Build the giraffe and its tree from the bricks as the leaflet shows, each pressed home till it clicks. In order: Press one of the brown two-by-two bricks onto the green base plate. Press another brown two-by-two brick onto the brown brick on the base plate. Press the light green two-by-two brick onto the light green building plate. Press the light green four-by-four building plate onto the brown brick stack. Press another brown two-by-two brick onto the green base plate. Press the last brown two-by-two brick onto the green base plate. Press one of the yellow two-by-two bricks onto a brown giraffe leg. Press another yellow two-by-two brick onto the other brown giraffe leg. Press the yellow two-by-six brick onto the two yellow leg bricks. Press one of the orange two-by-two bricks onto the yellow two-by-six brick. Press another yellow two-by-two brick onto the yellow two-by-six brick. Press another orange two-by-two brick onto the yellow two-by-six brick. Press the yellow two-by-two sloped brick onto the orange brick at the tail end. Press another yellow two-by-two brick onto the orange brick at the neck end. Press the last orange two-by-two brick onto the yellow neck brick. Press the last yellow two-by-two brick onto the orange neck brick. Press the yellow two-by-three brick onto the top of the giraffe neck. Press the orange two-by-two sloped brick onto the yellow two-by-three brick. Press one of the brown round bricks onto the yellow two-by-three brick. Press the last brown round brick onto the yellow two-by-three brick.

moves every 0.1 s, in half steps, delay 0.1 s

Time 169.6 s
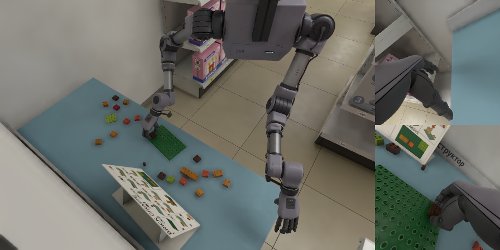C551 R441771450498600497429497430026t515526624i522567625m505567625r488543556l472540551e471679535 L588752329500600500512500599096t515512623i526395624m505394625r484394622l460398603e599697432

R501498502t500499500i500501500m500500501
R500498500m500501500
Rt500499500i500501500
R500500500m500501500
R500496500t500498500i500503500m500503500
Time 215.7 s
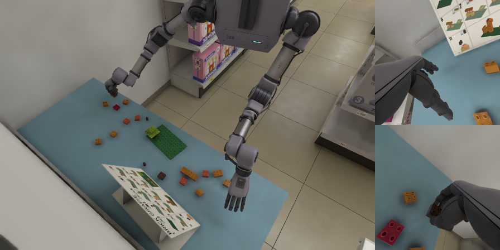C551 R370762530497600502417497556026t515526624i522567625m505567625r488542556l472540551e455678555 L543752351500600500537500593096t515512623i526395624m505394625r484394622l460398603e580697449

Rt503526492m500487495
hold
Rt503527491i499485496 B500500504
B500500514
B500500528
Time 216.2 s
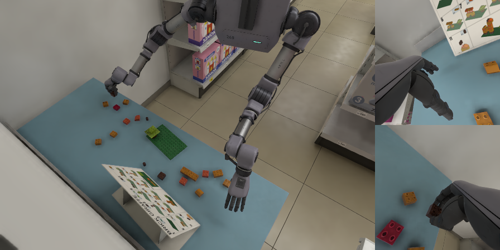C551 R370762528498600502417497555026t515526624i522567626m505567625r488543556l472540551e454678554 L544752351500600500537500593096t515512623i526395624m505394625r484394622l460398603e581697449

Rt503526491 B501500543
B501500556
Rt503525492i499486496m500488495 B500500566
B500500573
B500500578
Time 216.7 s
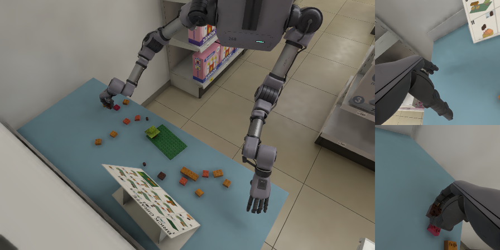C551 R370762492497600501408497539026t514526624i522566626m505567625r488543556l472540551e448678530 L573752349500600500519500598096t515512623i526395624m505394625r484394622l460398603e593697452

B501500578
B501500575
B501500566
B500501557
B500501546
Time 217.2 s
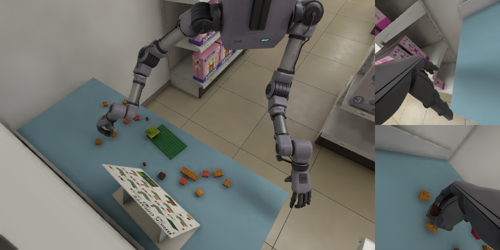C551 R381762441497600501401497514026t514526624i522566626m505567625r488543556l472540551e446678498 L614752355500600500493500600096t515512623i526395624m505394625r484394622l460398603e606698460

B500500532
B500500516
hold
hold
hold
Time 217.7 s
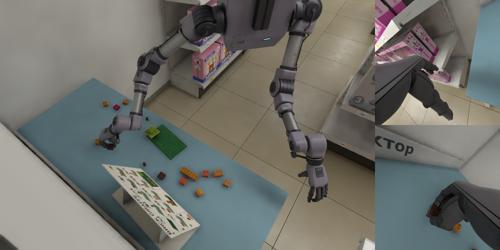C551 R387762426497600500400497506026t514526624i522566626m505567625r488543556l472540551e447678491 L626752359500600500485500599096t515512623i526395624m505394625r484394622l460398603e609697462

hold
hold
hold
R520500502500494500500
R544500501500488500500
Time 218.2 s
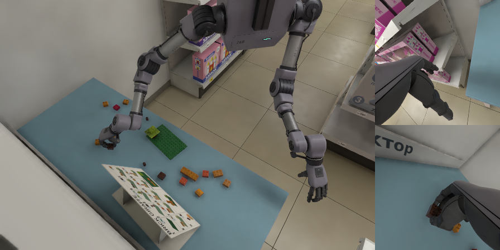C551 R388762426497600500400497505026t514526624i522566626m505567625r488543556l472540551e447678492 L626752359500600500485500599096t515512623i526395624m505394625r484394622l460398603e609697462

R575502505500480500500
R601504504500474500500
R618506506500470500500
R626506505500468498500
R624504505500468498500
